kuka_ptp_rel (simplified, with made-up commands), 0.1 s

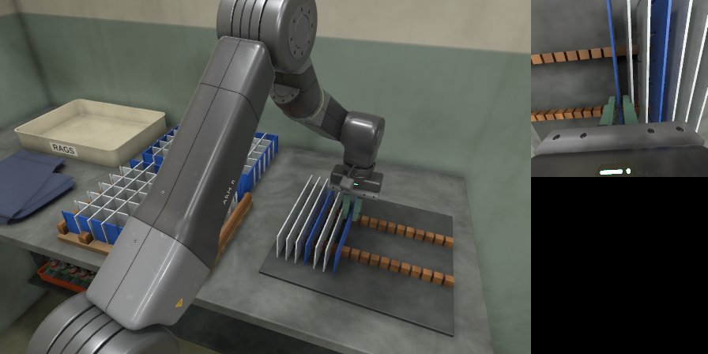R joints 13 55 69 0 55 -10, 624 -201 64, 0 -1 -100, 5 100 -1, 12. Torso joints 485. Base. Camera -76 -238 630, 78 29 -56, 35 -94 0

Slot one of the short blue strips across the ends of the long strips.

; hold
